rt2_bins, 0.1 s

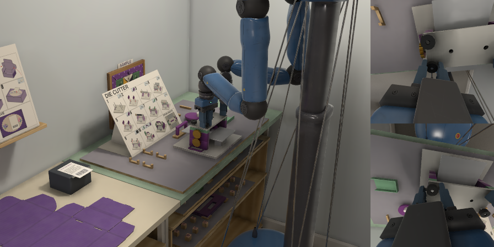R 320 -82 148, 0 0 -100, -33 94 0, 34. L 320 88 146, 0 0 -100, -30 -95 0, 26. Base. Camera -625 1845 1001, 47 -79 -39, -86 -52 1

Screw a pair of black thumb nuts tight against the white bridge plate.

0 128 128 128 128 128 129 246 128 128 128 128 128 128 254 128 128 128
